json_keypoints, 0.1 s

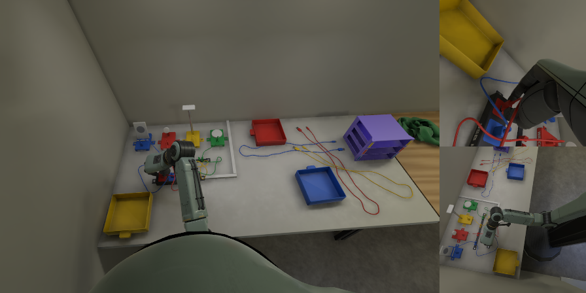R 628 87 61, 24 -3 -97, 32 94 5, 1, tips 19 43 148, 22 73 150, 8 54 76, -13 52 68. Base. Head -17 51. Camera 101 -22 848, 60 -18 -78, -29 -96 0
{"arm": {"points": [599.1, 91.6, 177.3, 624.9, 77.4, 60.5, 631.8, 97.4, 61.5], "thumb": [19.3, 43.1, 148.4], "index": [21.6, 73.1, 150.5], "middle": [7.8, 53.8, 75.5], "ring": [-13.5, 51.5, 67.5]}, "base": [0.0, 0.0, 0.000], "head": [-0.298, 0.899]}

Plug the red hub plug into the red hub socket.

{"arm": {"points": [600.7, 89.4, 173.3, 627.0, 76.5, 56.5, 633.0, 95.5, 57.4], "thumb": [21.3, 61.2, 142.4], "index": [23.8, 54.2, 143.6], "ring": [-13.5, 51.5, 67.4]}, "base": [-0.2, 0.0, 0.000], "head": [-0.295, 0.898]}
